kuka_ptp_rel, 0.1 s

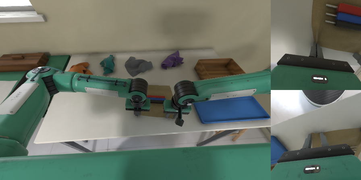R joints 86 53 -110 138 -109 76 -86, 362 -200 22, 0 1 -100, 11 99 1, 30. L joints 73 15 -94 116 71 -90 95, 390 -29 13, 0 1 -100, -11 -99 -1, 2. Torso joints 567. Head -3 53. Camera 128 -5 570, 60 -3 -80, -5 -100 0

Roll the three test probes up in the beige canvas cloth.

R: PTP_REL {A1 -0.47, A2 -0.23, A3 -0.23, A4 -0.25, A5 -0.60, A6 -0.22, A7 0.15}
L: GRIP(5.2)
